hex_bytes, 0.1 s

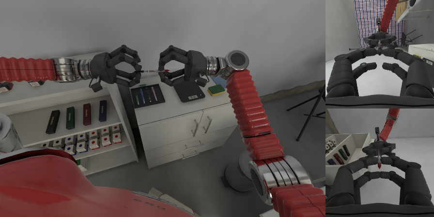R -16 265 384, -100 0 -4, 0 -100 1, 2, tips 18 -9 130, 18 9 131, -18 6 129, -18 -6 129. L -66 265 383, 100 -2 4, 1 100 10, 12, tips 18 14 130, 18 -14 131, -18 -14 130, -18 14 131. Camera 1490, 0 77 64, 100 0 0

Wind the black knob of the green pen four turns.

800800800800800800FFF8008008008008008008008008008008008008068257FD8008045B8E74800800800800800800800800800800800800
